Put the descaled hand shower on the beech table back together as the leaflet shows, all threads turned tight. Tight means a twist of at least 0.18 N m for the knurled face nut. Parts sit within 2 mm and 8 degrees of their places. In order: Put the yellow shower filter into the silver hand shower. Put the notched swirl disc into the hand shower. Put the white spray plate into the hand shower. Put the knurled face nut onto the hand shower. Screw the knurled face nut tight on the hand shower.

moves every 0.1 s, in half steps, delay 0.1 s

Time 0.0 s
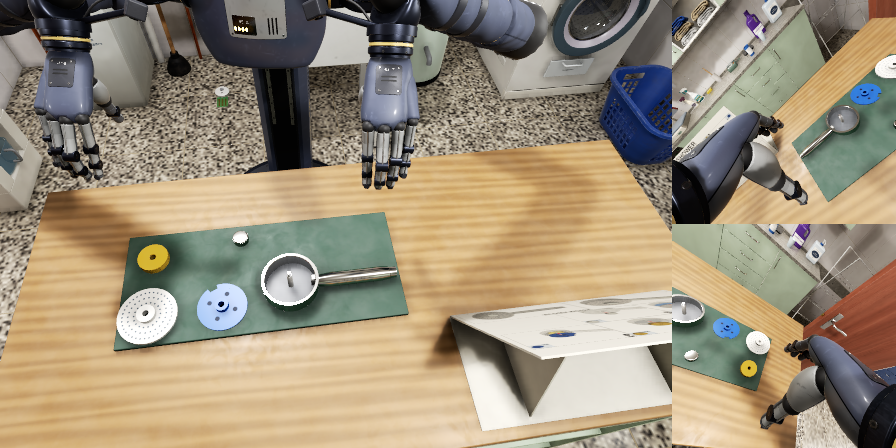C557 R411623367500600500496500400096t515488623i521606624m504606625r487607622l472604602e343605422 L514619361500600500504500600096t515512623i521394624m504394625r487393622l472396602e579606420

hold
B500500504
B500500514
B500500529
L504500500 B500500543
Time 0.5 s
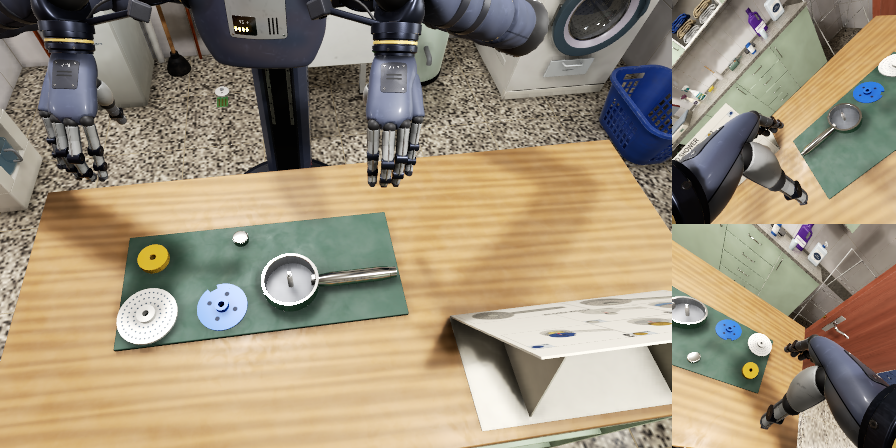C557 R414623366500600500499500400096t515488623i521606624m504606625r487607622l472604602e344605420 L517619363500600500501500600096t515512623i521394624m504394625r487393622l472396602e580606422

R506498500 L506500500 B500500554
R506498501 L506500503 B500500562
B500500569
R500500500 B500500573
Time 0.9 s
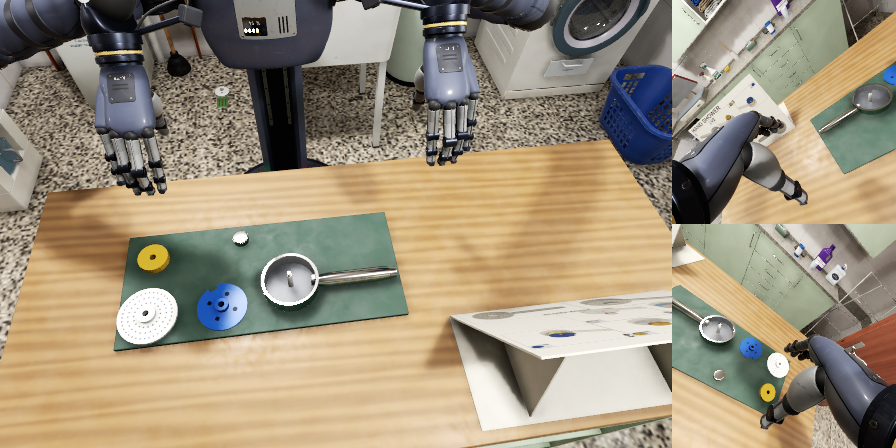C557 R437623360500600500516500401096t515488623i521606624m504606625r487607622l472604602e357605403 L539619375500600500484500599096t515512623i521394624m504394625r487393622l472396602e590606442

B500500573
R502500501 B500500570
B500500565
B500500558
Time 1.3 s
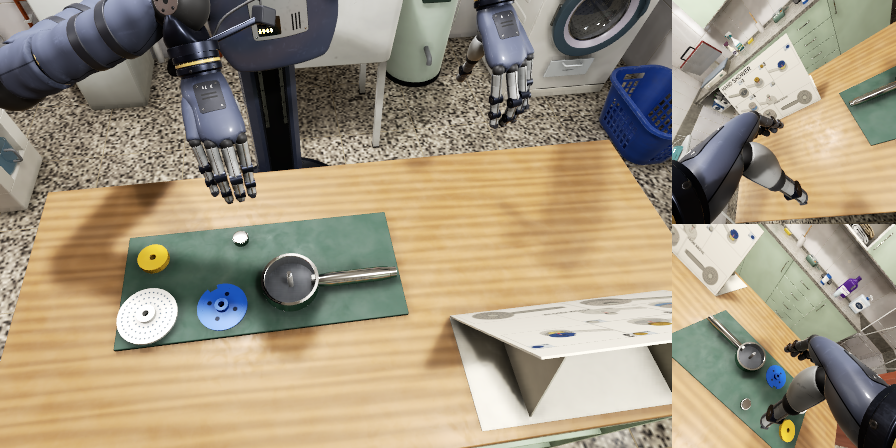C557 R467623358500600500537500407096t515488623i521606624m504606625r487607622l472604602e379605382 L563619395500600500463500593096t515512623i521394624m504394625r487393622l472396602e598607472

B500500548
R496500500 B500500535
L497500498 B500500522
hold
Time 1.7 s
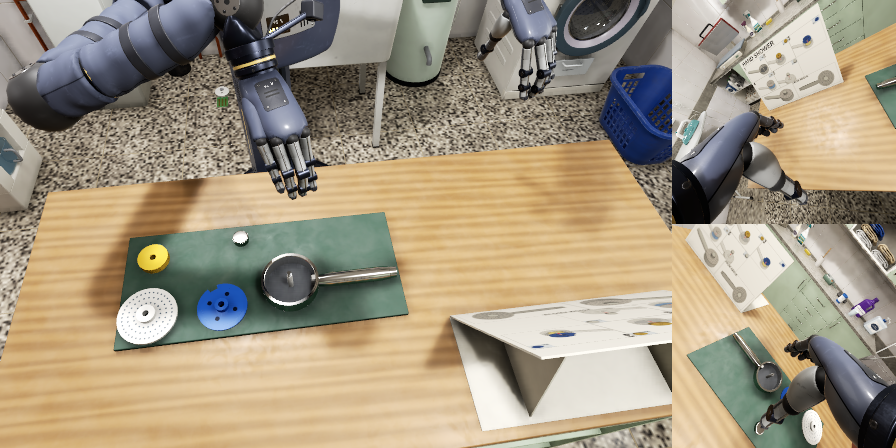C557 R485623360500600500549500413096t515488623i521606624m504606625r487607622l472604602e397605372 L575619409500600500451500587096t515512623i521394624m504394625r487393622l472396602e599607492

R496500499
hold
L498498499
hold
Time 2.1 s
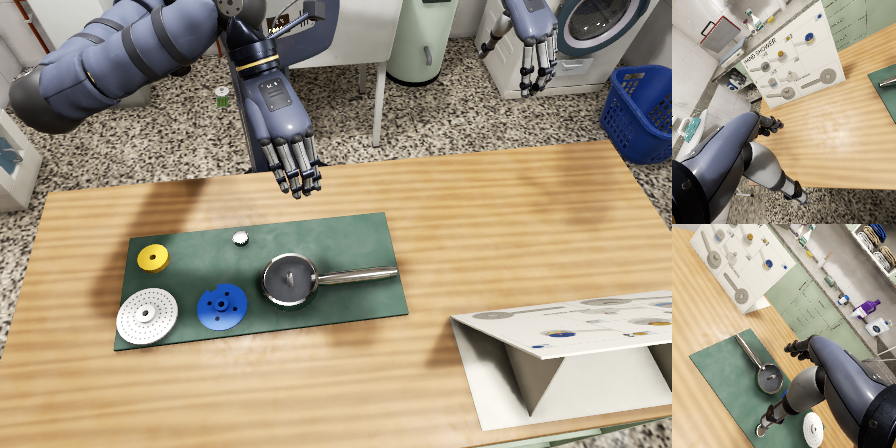C557 R485623360500600500550500413096t515488623i521606624m504606625r487607622l472604602e398605371 L575619410500600500450500587096t515512623i521394624m504394625r487393622l472396602e599607494

hold
hold
hold
E491498
E467494
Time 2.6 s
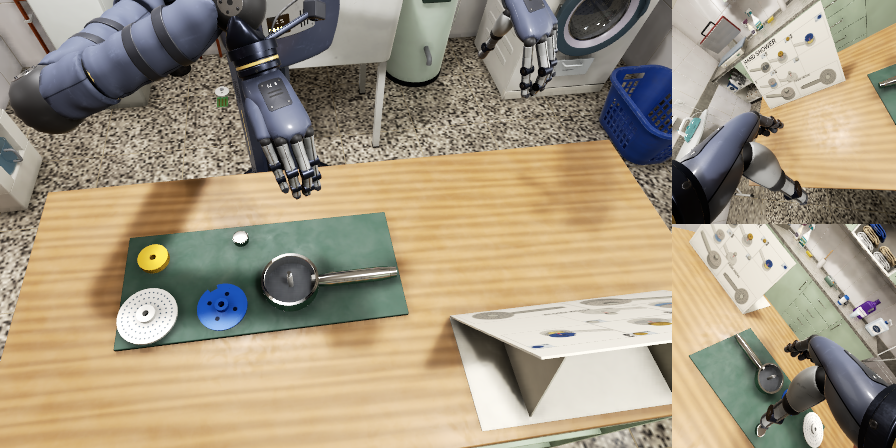C557 R485623360500600500549500413096t515488623i521606624m504606625r487607622l472604602e398605371 L575619409500600500450500587096t515512623i521394624m504394625r487393622l472396602e599606494

E434488
E401483
E378478
E370477
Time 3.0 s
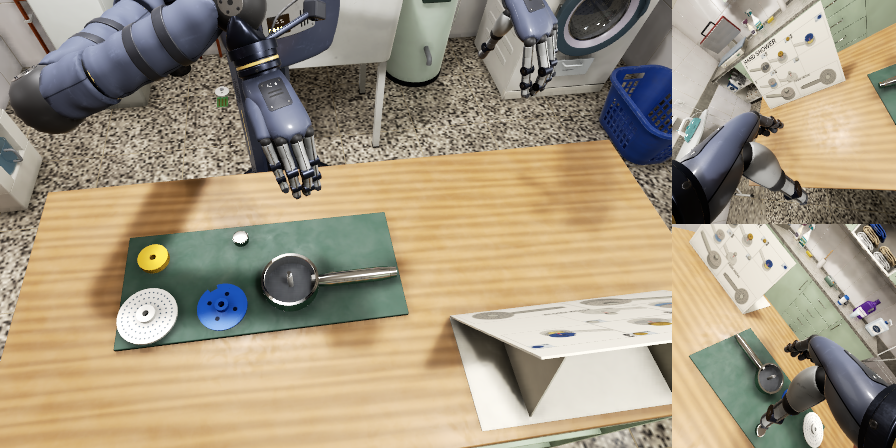C557 R485623360500600500549500413096t515488623i521606624m504606625r487607622l472604602e398605371 L575619409500600500450500587096t515512623i521394624m504394625r487393622l472396602e599606494

E377478
E399482
E434488
hold
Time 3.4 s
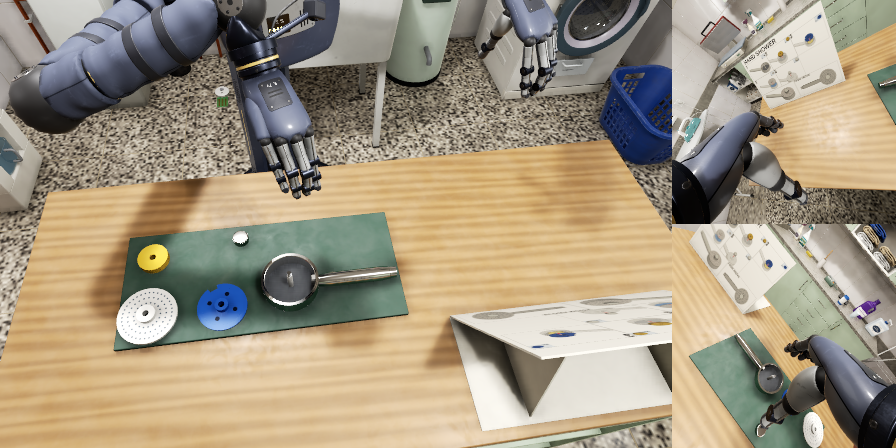C557 R485623360500600500549500413096t515488623i521606624m504606625r487607622l472604602e398605371 L575619409500600500450500587096t515512623i521394624m504394625r487393622l472396602e599606494

hold
hold
hold
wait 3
Lm500503500
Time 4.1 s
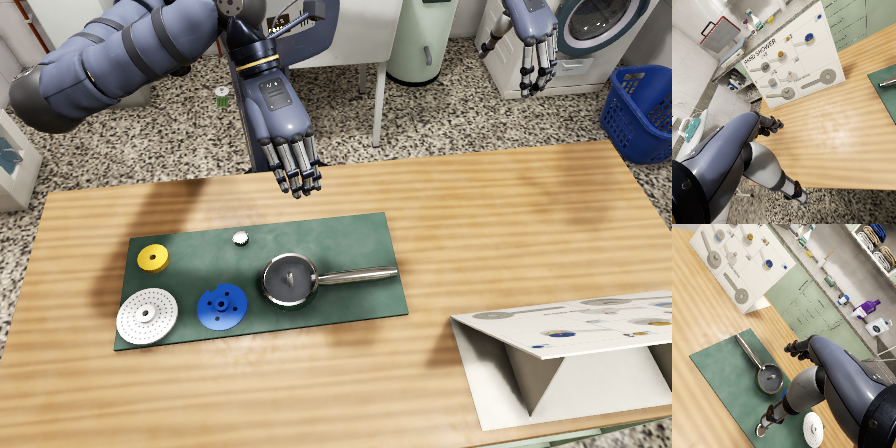C557 R485623360500600500549500413096t515488623i521606624m504606625r487607622l472604602e398605371 L575619409500600500450500587096t515512623i521394624m504394625r487393622l472396602e599606494

Li498500500m500520498r500513502l500503502
Li496500500m500547483r500546492l502524507
Li495500500m502555459r502561468l506556494
Lm502538454r503549450l507560465
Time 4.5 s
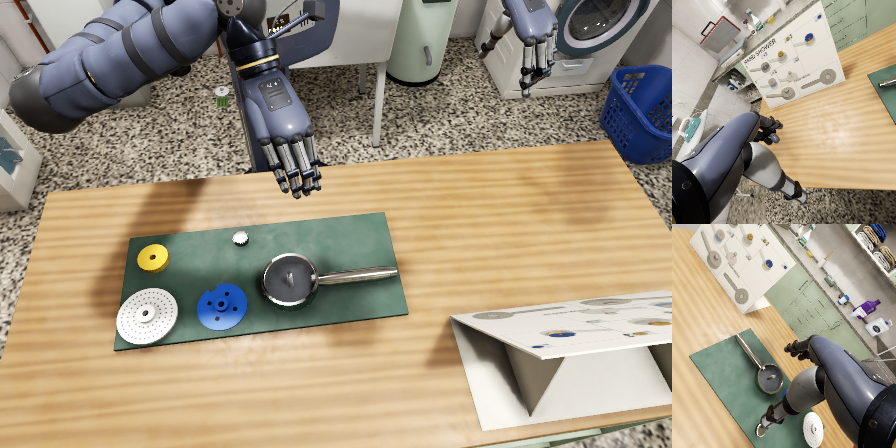C557 R485623360500600500549500413096t515488623i521606624m504606625r487607622l472604602e398605371 L575619409500600500450500587084t515512623i518395624m504431616r487426619l473412608e599606494

Li498500500m502515468r502520455l504537454
Ll501509465
Lr500500492
Lm500500499r500500498
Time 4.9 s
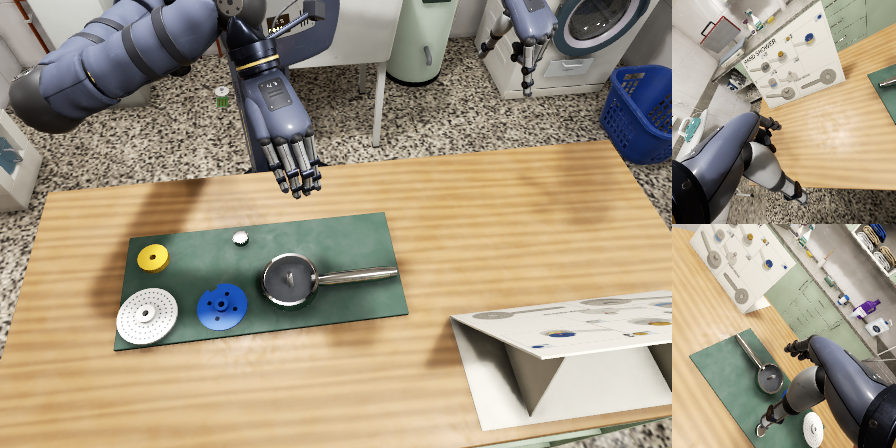C557 R485623360500600500549500413096t515488623i521606624m504606625r487607622l472604602e398605371 L575619409500600500450500587072t515512623i515395624m506457575r490460568l478462562e599606494

Rm500497500 Lr500500499l501500498
Ri498500500m500480498r500487501l500497502
Ri496500500m500453483r500460494l502476507
Ri495500500m502445459r502439468l506444494
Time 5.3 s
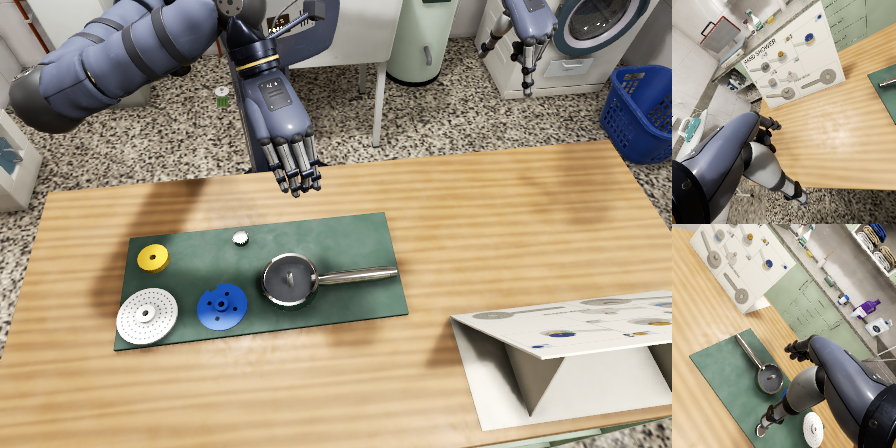C557 R485623360500600500549500413096t515488623i520606624m504592624r487598622l472602604e398605371 L575619409500600500450500587072t515512623i515394624m506457575r490460566l479461560e599606494

Rm503462454r503450451l507440465
Ri498500500m502485468r502476457l504463454
Rr501495479l501492467
Rl500501486
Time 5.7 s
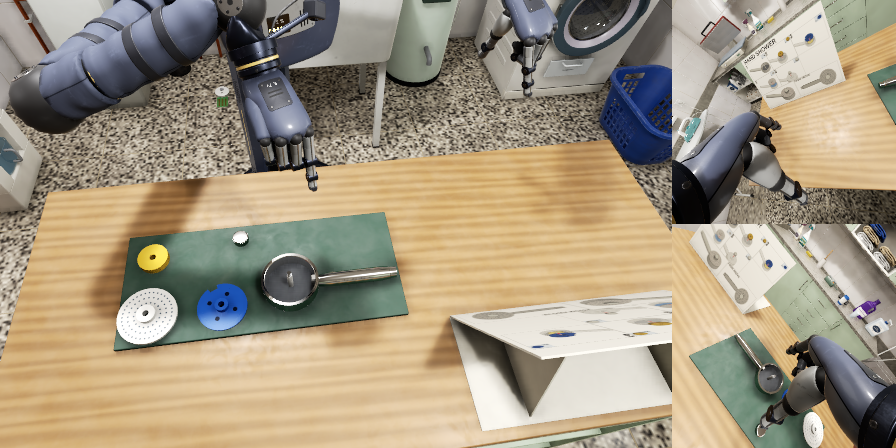C557 R485623360500600500549500413071t515488623i516605624m506544576r490539573l478538568e398605371 L575619409500600500450500587072t515512623i515394624m506457575r490460566l479461560e599606494

Rt500501500i500498500m500500499r500501494l501501495 Lt500498500i500501500
R485508498500498500500t500510501i500490501r500501495 Lt500490501i500509501
R463518494500494500500t500513501i500487501 Lt500487501i500512501
R439530491502490499500t500513501i500492501 Lt500485501i500516501
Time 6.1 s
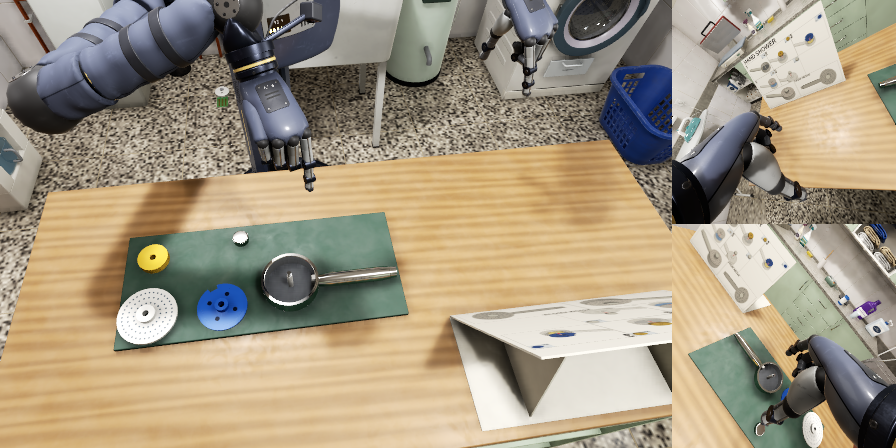C557 R483624360500600500551500414062t515494624i516598625m506544575r490540567l479539560e397606371 L576619410500600500450500587062t515506624i515401625m506457575r490460566l479461560e599606494

R421538488502488501500t500512501i500488501m500500498r500500499l500500499 Lt500487500i500514500
R415542488502488501500t500505500i500495500m500500499 Lt500487500i500513500
R413544488502486501500t500510500i500490500 Lt500497500i500503500
R413544488502486501500t500499500i500502500m500500501 Lt500488500i500510500m500500498r500499498l500499499
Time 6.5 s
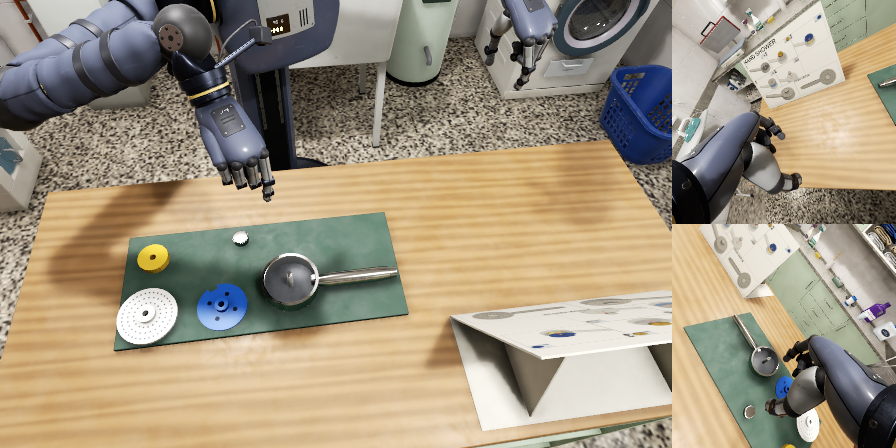C557 R466633357499600501558502419044t515506625i516587626m506544573r490540566l479539559e379611378 L575619409500600500450500587037t515489624i515418625m506457575r490460566l479461560e599606494

R413544486502486501500r500500501 Lt500496500i500505500m500500499r500499500l500499500
R413544486502486501500 Lm500500501
R413544486501488502500 Lt500498500i500504500m500500501
R414544486501488502500 Lt501486498i501515498m500500498r500500498l501500498
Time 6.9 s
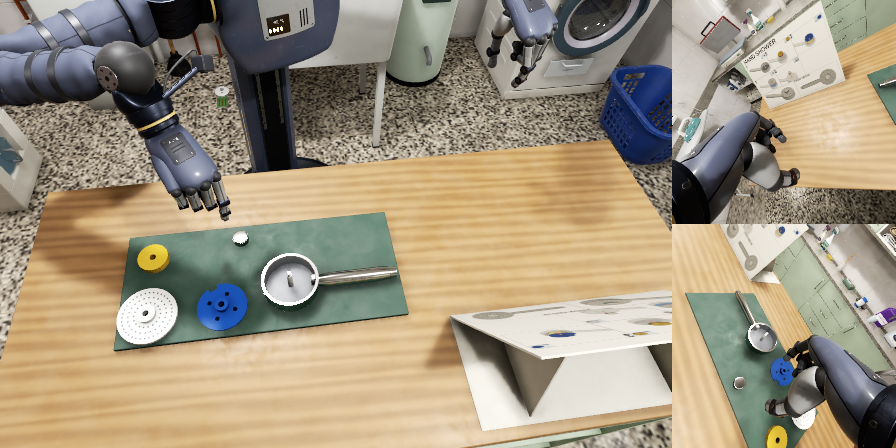C557 R447642354498600503567503425045t515506625i516588626m506544574r490540566l479539559e359614394 L575619409500600500450500587029t515484624i515424625m506457574r490459566l478461559e599606494

R414544486502486501500 Lt499500500i499500500m500499500r500501500l501500500
R415546488502486501500 Lt499502500i499495500m500500501
R415548488501486502500 Lt499506501i499491501r500500501
R424552489501488502500e474490552
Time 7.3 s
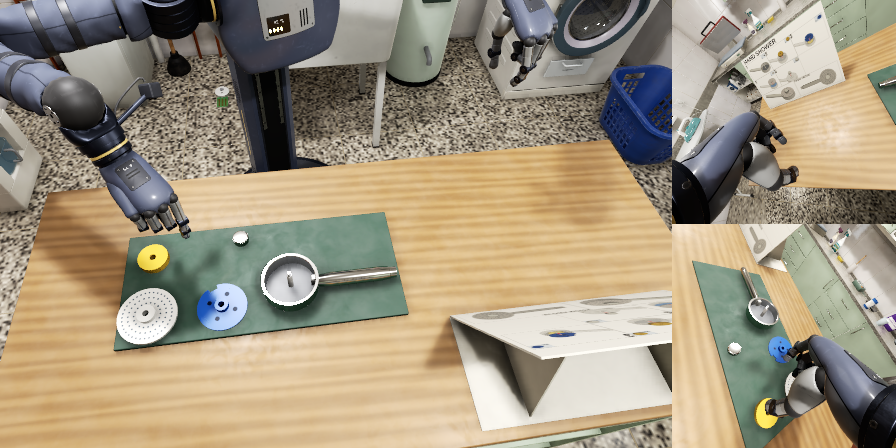C557 R428653351496600504574505433045t515506625i516588626m506544574r490540566l479539559e348611410 L575619409500600500450500587025t515481624i515426625m506456574r490460566l479461559e599606494

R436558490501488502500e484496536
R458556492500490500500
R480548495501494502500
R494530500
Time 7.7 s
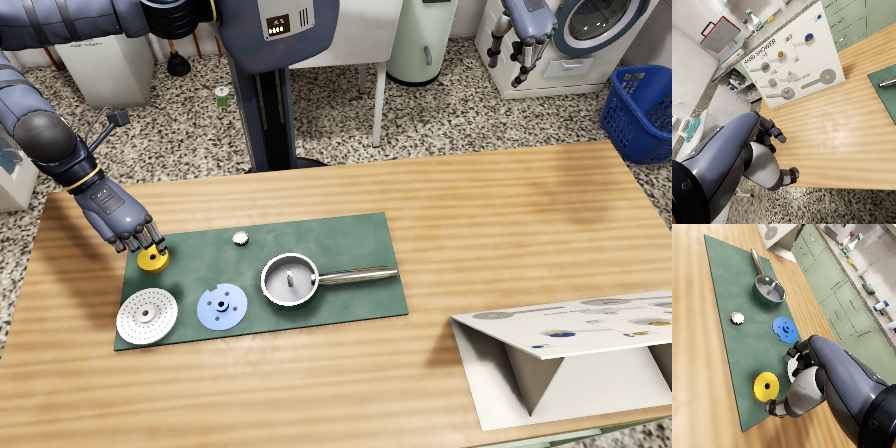C557 R416665349495600504579506439045t515505625i516588626m506544574r490540566l479539559e344609418 L575619409500600500450500587028t515483625i515424625m506457575r490460566l479461559e599607494

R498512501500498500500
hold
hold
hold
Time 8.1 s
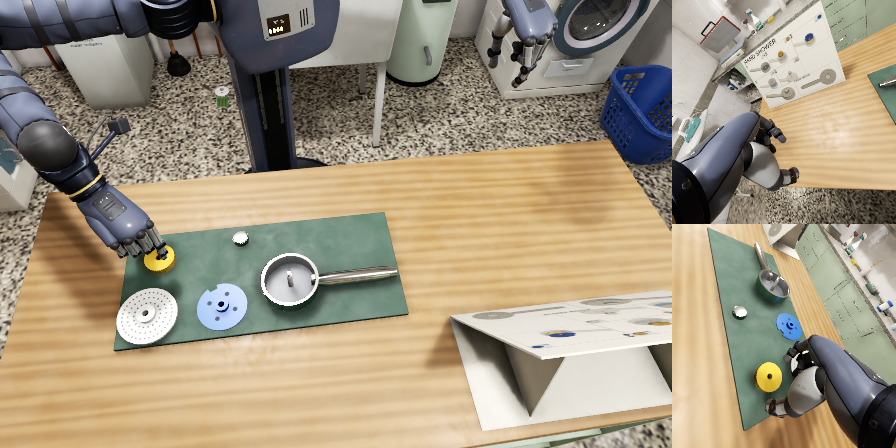C557 R415667349495600504580506440045t515505625i516588626m506544574r490540566l479539559e344609418 L575619410500600500450500587028t515483625i515424625m506457575r490460566l479461559e599606494

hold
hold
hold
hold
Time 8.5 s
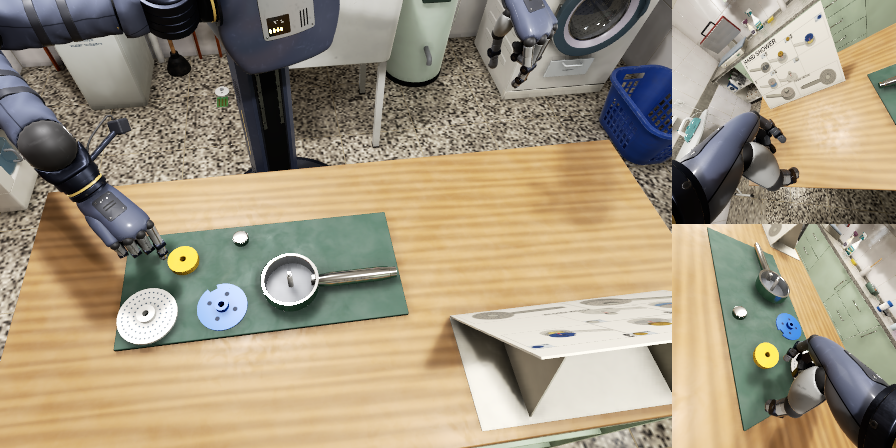C557 R415667349495600504580506440045t515505625i516588626m506544574r490540566l479539559e344609418 L575619409500600500450500587028t515483625i515424625m506457575r490460566l479461559e599606494

R519514494
R535530492500502500500
R531540493
R519542494
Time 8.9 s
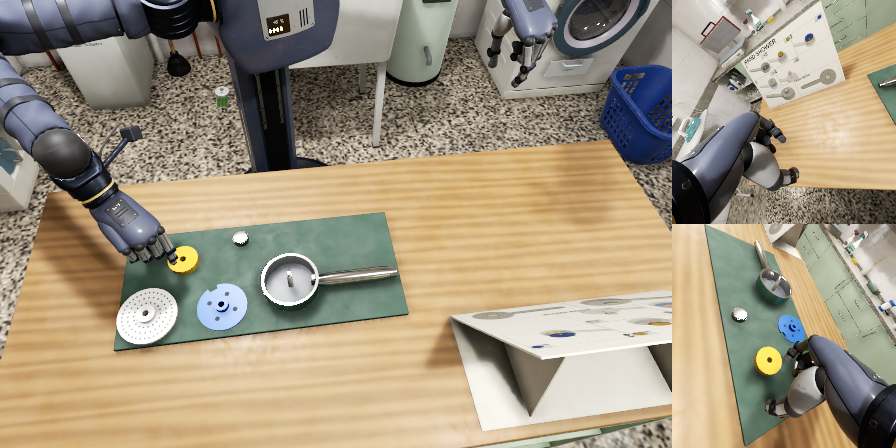C557 R420672348495600504579507439045t515505625i516588626m506544574r490540566l479539559e346610415 L575619409500600500450500587028t515483625i515424625m506457575r490460566l479461559e599606494

R508536498500500500500
R502528501
R499528502i500501500
R496532501
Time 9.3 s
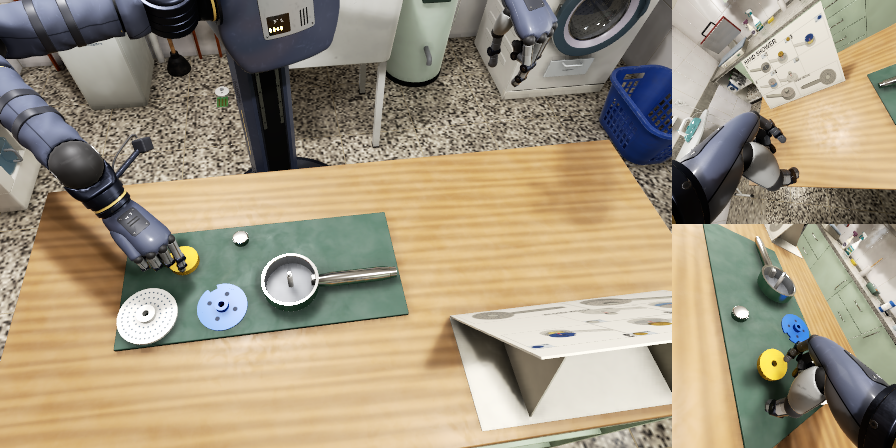C557 R422676347497600502579504439045t515505625i515587625m506544574r490540566l479539559e347611412 L575619410500600500450500587028t515483625i515424625m506457575r490460566l479461559e599606494

R496532501
Ri501503500
hold
Ri501504500
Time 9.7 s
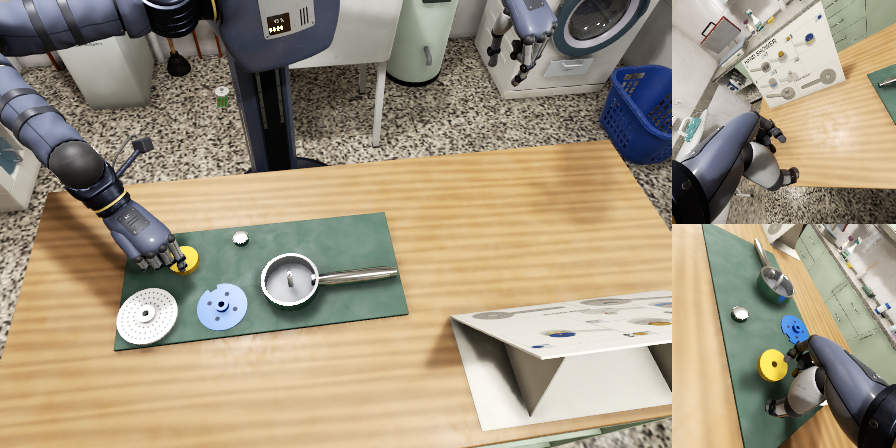C557 R422677347498600500579502439045t515505625i515586625m506544574r490540566l479539559e347611413 L575619410500600500450500587028t515483625i515424625m506457575r490460566l479461559e599606494

R496526501i501504501
R496508501i501504501
R500488500i501505501
R522480498
R541478498i501500500
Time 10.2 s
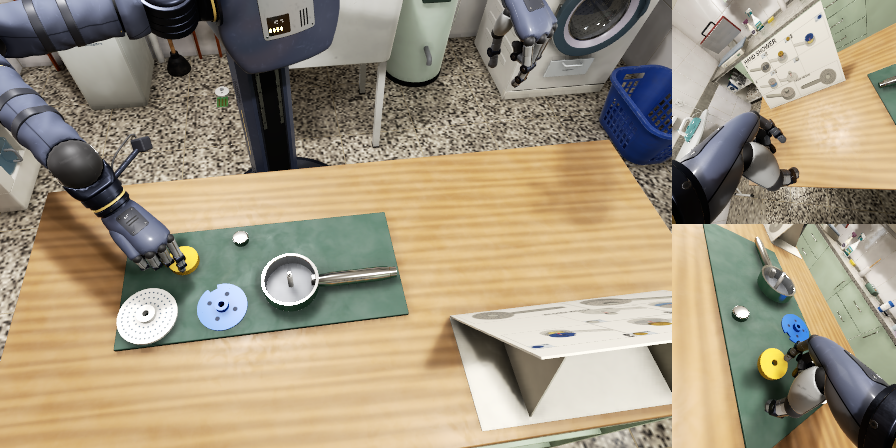C557 R422676347496600503579505439047t515505625i515590626m506544574r490540566l479539559e347611413 L575619410500600500450500587028t515483625i515424625m506457575r490460566l479461559e599607494

R535500500i500498500
R519522501i500497500
R506530500i499498500
R500524500
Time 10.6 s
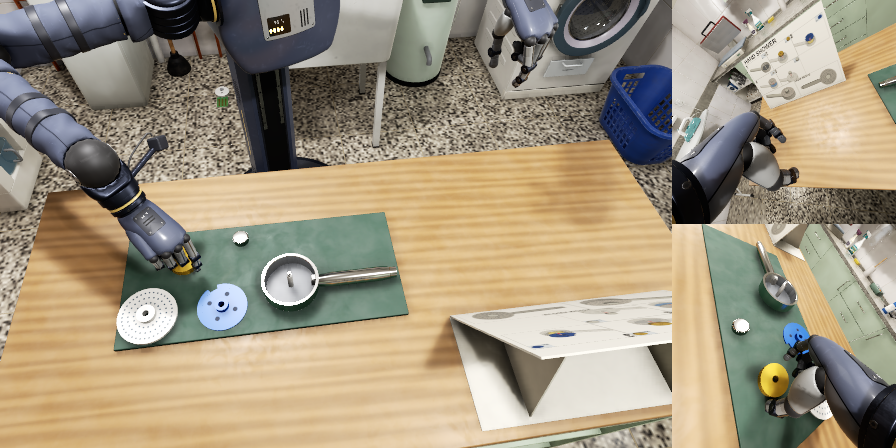C557 R429676347495600504579506439046t515505625i516589626m506544574r490540566l479539559e350613407 L576619410500600500450500587028t515483625i515424625m506457575r490460566l479461559e599606494

R500518500
R500512500
R500508500
hold
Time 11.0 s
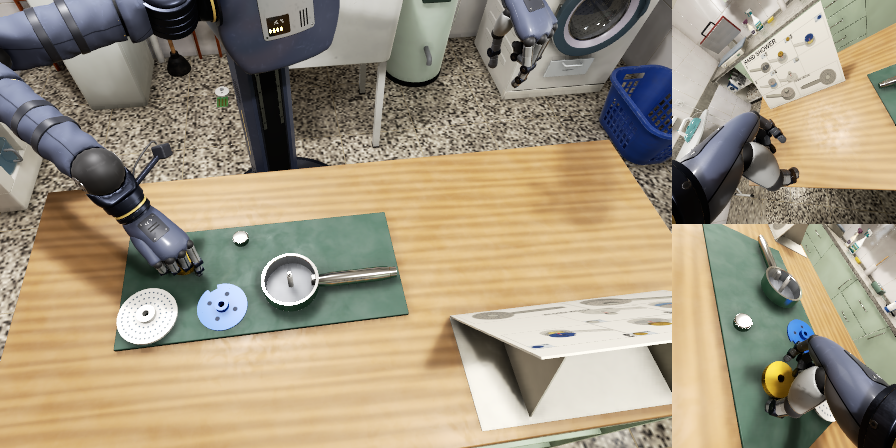C557 R429680347495600504579506439045t515505625i515588626m506544574r490540566l479539559e350614407 L575619410500600500450500587028t515483625i515424625m506457575r490460566l479461559e599606494

hold
R498502501t500502500i500497500
R499498502t500503500i500496500
hold
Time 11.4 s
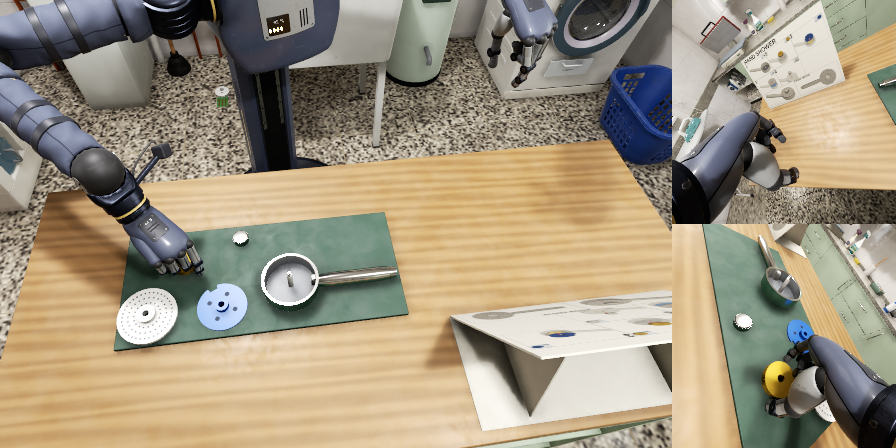C557 R429680347495600504579506439044t515506625i515587626m506544574r490540566l479539559e350614407 L575619410500600500450500587028t515483625i515424625m506457575r490460566l479461559e599606494

Rt500503500i500496500
Ri500496500
Rt500502500i500495500
Rt500502500i500495500
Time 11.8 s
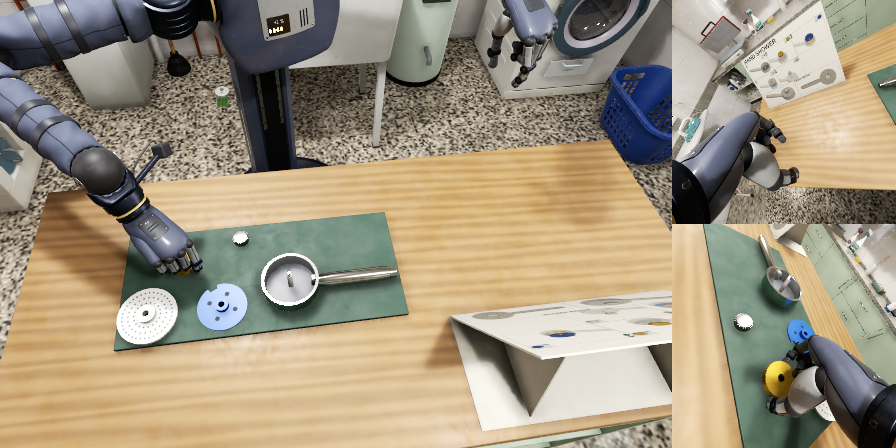C557 R429679347495600504579506439038t515509625i515581626m506544574r490540566l479539559e350614407 L575619410500600500450500587028t515483625i515424625m506457575r490460566l479461559e599606494

Rt500503500i500495500
Rt500503500i500495500
Rt500503500i500494500
Rt500501500i500498500
Rt500505499i501494499m500500499r500500498
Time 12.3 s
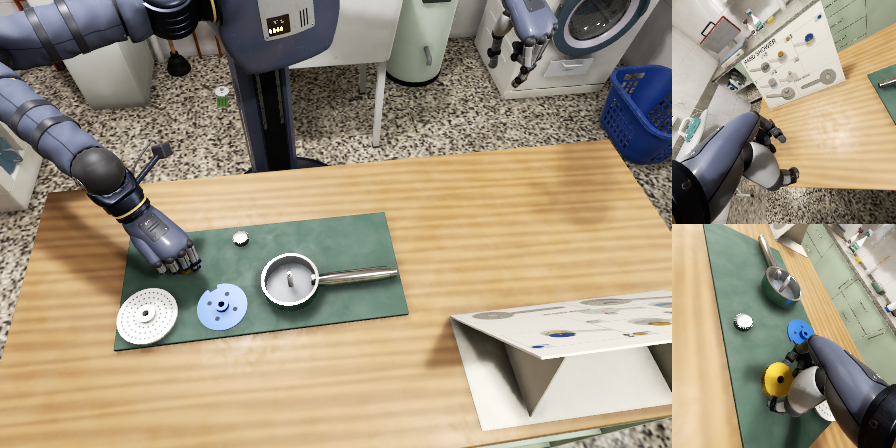C557 R429679347495600504579507439033t515511625i515576626m506544574r490540566l479539559e350614407 L575619409500600500450500587028t515483625i515424625m506457575r490460566l479461559e599606494

Rt500510499i501490498m500500497r500500497l500500497
Rt501512499i501489498l501500497
R500496500t501514499i501488498m500500497r500500497
R500484500m500500497r500500497l501501498
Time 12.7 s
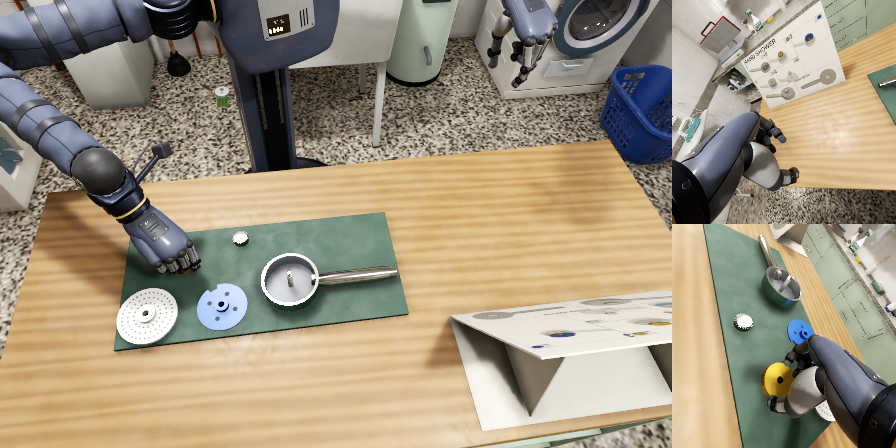C557 R429679347495600504579507439032t515512624i515574625m506544572r490540564l479539557e350614407 L575619409500600500450500587028t515483625i515424625m506457575r490460566l479461559e599606494

R500466500m500500497l500500498
R500444500m500500497r500500497l500500498
R506430498m500500497l500500498
R531432493m500500497r500501497l500501498
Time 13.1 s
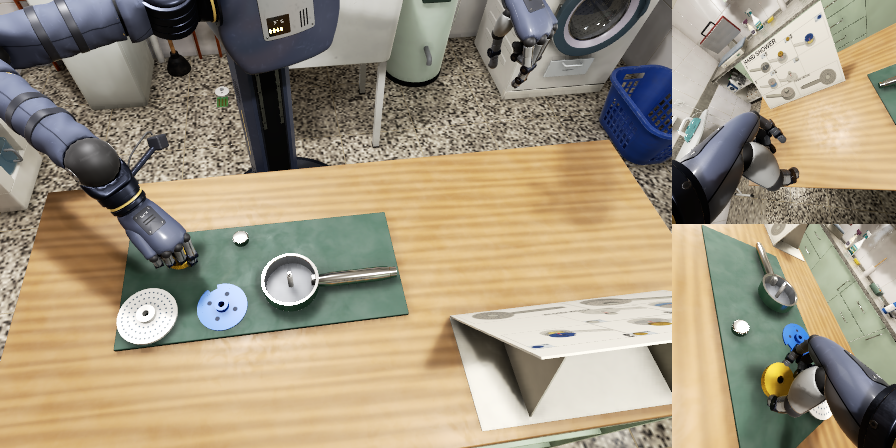C557 R429672347495600504579506439032t515512625i515574625m506544568r490540561l479540555e349613408 L575619409500600500450500587028t515483625i515424625m506457575r490460566l479461559e599606494

R560444484
R581470478m500500497r500501498l500501498
R591492475e559514424
R595502476
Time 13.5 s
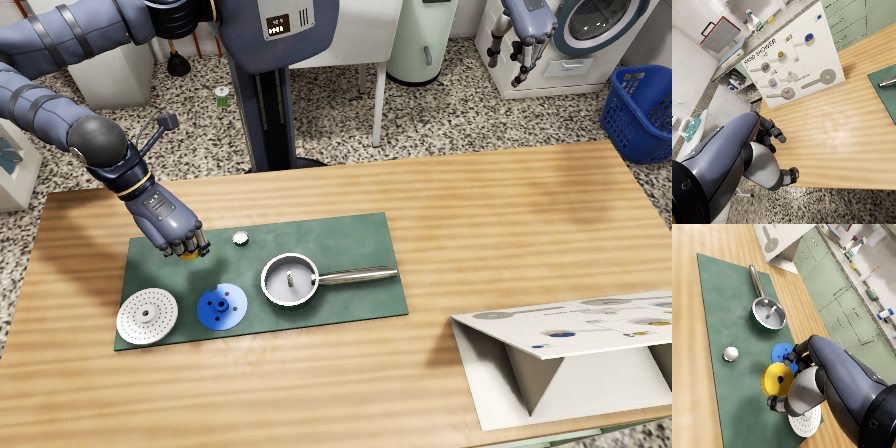C557 R440661344495600504579506439032t515512625i515574625m506544565r490541558l479541552e356616399 L575619410500600500450500587028t515483625i515424625m506457575r490460566l479461559e599606494

R595502476m500501499r499501499l500501499
R593504477
R593502477
R589504478r500502499
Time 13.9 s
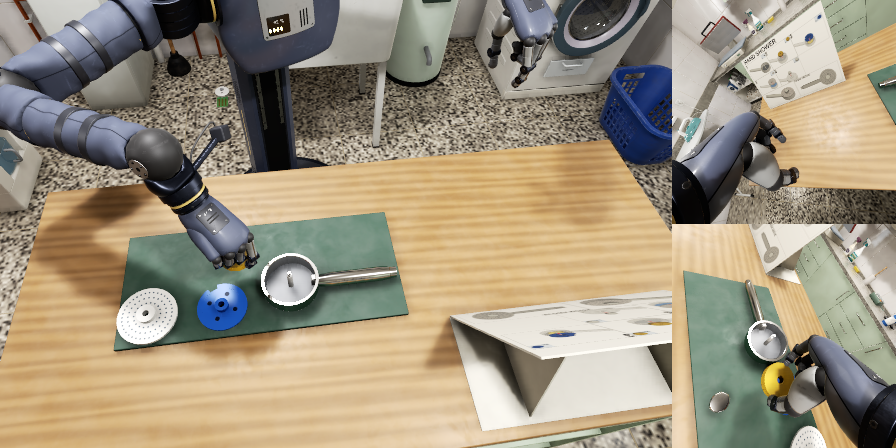C557 R461661339495600504579507439032t515512625i515574625m506545563r490541557l478542551e371619384 L575619410500600500450500587028t515483625i515424625m506457575r490460566l479461559e599606494

R582504480
R564502483
R545500489
R524500495
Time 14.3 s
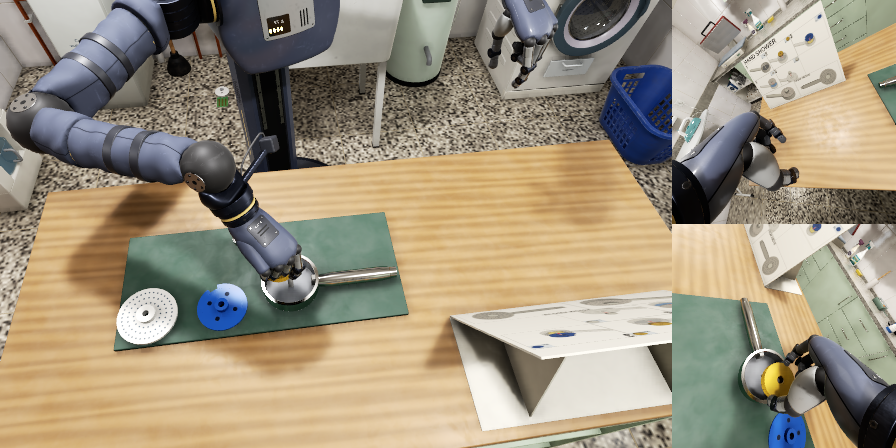C557 R479662335495600505579507439032t515512625i515574625m506545563r490543556l478542551e387621375 L576619409500600500450500587028t515483625i515424625m506457575r490460566l479461559e599606494

hold
hold
hold
hold
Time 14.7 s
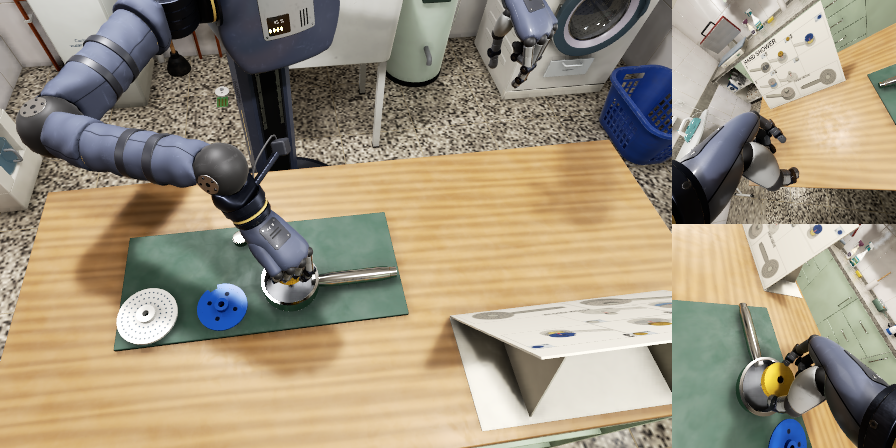C557 R482662334495600504579507439032t515512625i515574625m506545563r490543556l478542551e390621374 L575619409500600500450500587028t515483625i515424625m506457575r490460566l479461559e599606494

hold
hold
R498506501
R498512501
R498516501
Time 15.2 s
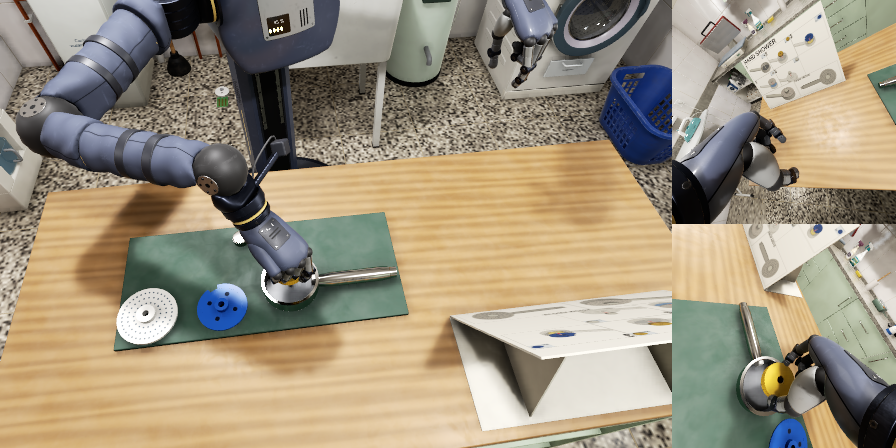C557 R482663334495600504579507439032t515512625i515574625m506545563r490543556l478542551e389621374 L575619409500600500450500587028t515483625i515424625m506457575r490460566l479461559e599606494

R500518500
R500524500
R500528500
R500532500
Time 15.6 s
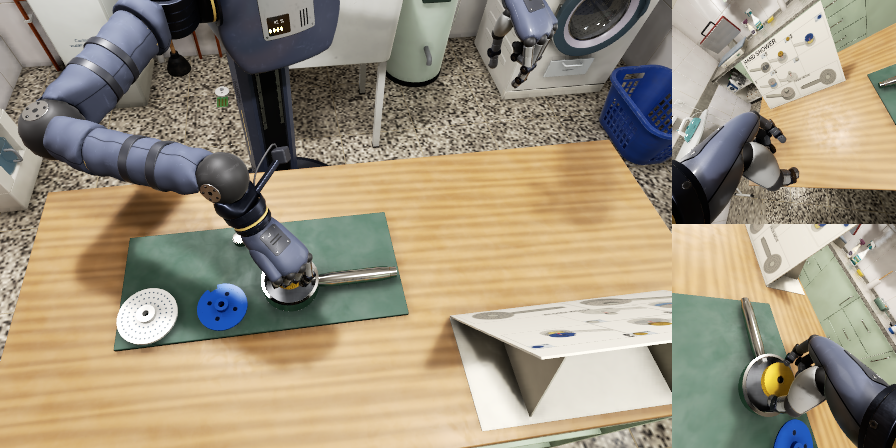C557 R482668334495600504579507439032t515512625i515574625m506545563r490543556l478542551e389623374 L575619409500600500450500587028t515483625i515424625m506457575r490460566l479461559e599606494

R501534502
R501530502
R500526500
R500518500
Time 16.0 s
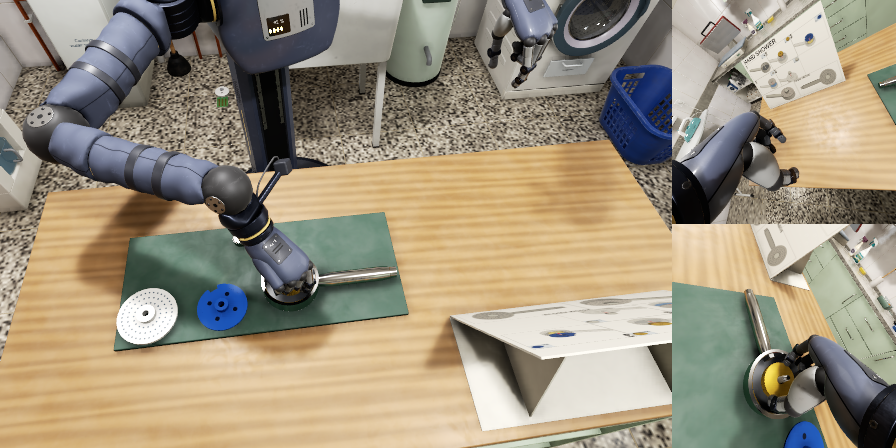C557 R482675334495600504579507439032t515512625i515574625m506545563r490543556l478542551e389626374 L575619409500600500450500587028t515483625i515424625m506457575r490460566l479461559e599606494

R500514500e500500500
Re498498501
hold
hold
